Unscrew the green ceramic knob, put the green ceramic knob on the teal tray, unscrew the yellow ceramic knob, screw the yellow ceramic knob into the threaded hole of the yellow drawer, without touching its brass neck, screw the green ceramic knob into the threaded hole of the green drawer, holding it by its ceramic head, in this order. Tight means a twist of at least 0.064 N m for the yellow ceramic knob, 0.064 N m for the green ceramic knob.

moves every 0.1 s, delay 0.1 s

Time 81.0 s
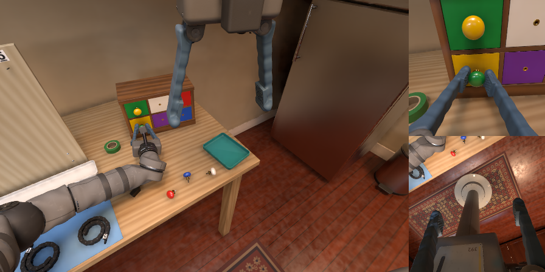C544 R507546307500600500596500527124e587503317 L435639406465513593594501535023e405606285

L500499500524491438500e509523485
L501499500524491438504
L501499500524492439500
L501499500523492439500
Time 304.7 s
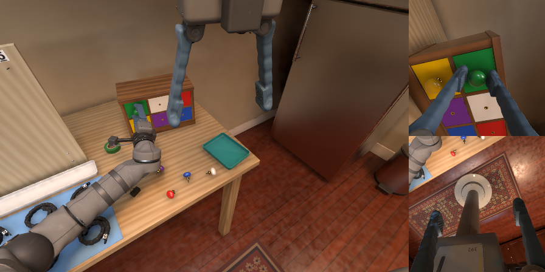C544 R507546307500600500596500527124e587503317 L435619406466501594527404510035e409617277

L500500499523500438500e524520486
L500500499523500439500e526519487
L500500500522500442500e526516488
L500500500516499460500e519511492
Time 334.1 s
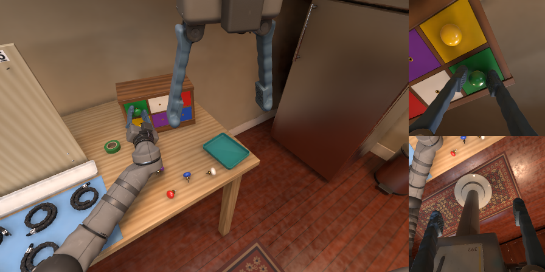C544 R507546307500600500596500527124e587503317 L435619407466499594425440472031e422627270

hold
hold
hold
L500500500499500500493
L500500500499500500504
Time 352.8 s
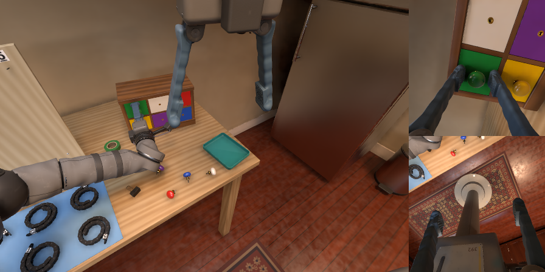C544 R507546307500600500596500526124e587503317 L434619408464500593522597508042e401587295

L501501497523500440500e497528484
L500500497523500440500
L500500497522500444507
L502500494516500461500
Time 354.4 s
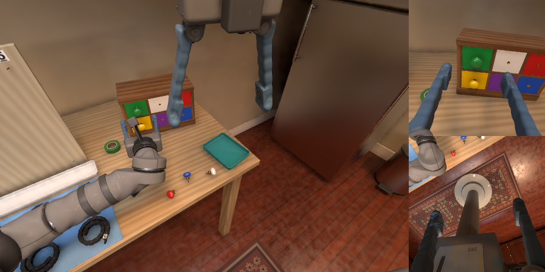C544 R507546307500600500596500527124e587503317 L444613383466518592594503535089e397610277

L501498497
hold
hold
hold
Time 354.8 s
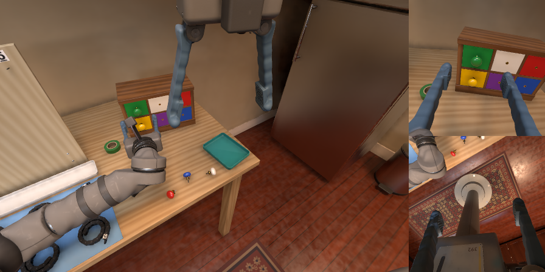C544 R507546307500600500596500526124e587503317 L444612382465519592594500535089e397610276

hold
hold
hold
hold
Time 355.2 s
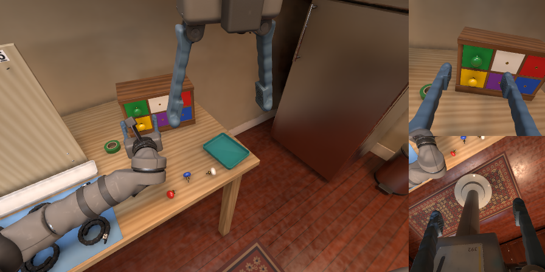C544 R507546307500600500596500527124e587503317 L444612382465518592594501535089e397610276

hold
hold
hold
hold
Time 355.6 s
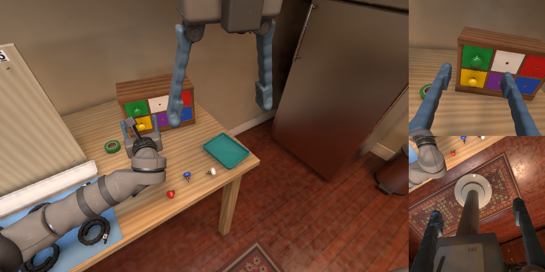C544 R507546307500600500596500527124e587503317 L444612382465518592594501535089e397610276

done
